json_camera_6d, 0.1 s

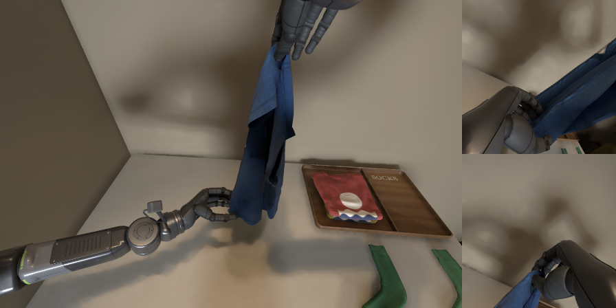R 75 -156 303, -14 42 90, 14 -89 44, 0, tips 16 45 122, 22 59 126, 4 57 124, -12 52 122, -27 54 109. L 5 141 529, 99 16 4, -8 66 -75, 40, tips 15 -20 124, 21 -75 125, 4 -74 125, -12 -75 122, -27 -77 109. Base. Head 6 41. Camera 1491, 0 -75 -66
{"right": {"position": [0.075, -0.156, 0.303], "rotation": [-0.981, -0.182, -0.064, 0.137, -0.888, 0.439], "gripper": 0.000, "thumb": [0.016, 0.045, 0.122], "index": [0.022, 0.059, 0.126], "middle": [0.004, 0.057, 0.124], "ring": [-0.012, 0.052, 0.122], "little": [-0.027, 0.054, 0.109]}, "left": {"position": [0.005, 0.141, 0.529], "rotation": [0.145, -0.735, -0.663, -0.081, 0.659, -0.748], "gripper": 0.040, "thumb": [0.015, -0.020, 0.124], "index": [0.021, -0.075, 0.125], "middle": [0.004, -0.074, 0.125], "ring": [-0.012, -0.075, 0.122], "little": [-0.027, -0.077, 0.109]}, "base": [0.000, 0.000, 0.000], "head": [0.098, 0.722]}

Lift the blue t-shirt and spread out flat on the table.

{"right": {"position": [0.075, -0.156, 0.303], "rotation": [-0.981, -0.181, -0.065, 0.135, -0.889, 0.437], "gripper": 0.000, "thumb": [0.017, 0.061, 0.114], "index": [0.020, 0.043, 0.120], "middle": [0.005, 0.053, 0.122], "ring": [-0.012, 0.053, 0.122], "little": [-0.027, 0.054, 0.109]}, "left": {"position": [0.005, 0.141, 0.528], "rotation": [0.147, -0.733, -0.664, -0.080, 0.660, -0.747], "gripper": 0.041, "thumb": [0.015, -0.019, 0.124], "index": [0.021, -0.075, 0.125], "middle": [0.004, -0.074, 0.125], "ring": [-0.012, -0.076, 0.122], "little": [-0.027, -0.078, 0.109]}, "base": [0.000, 0.000, 0.000], "head": [0.100, 0.723]}
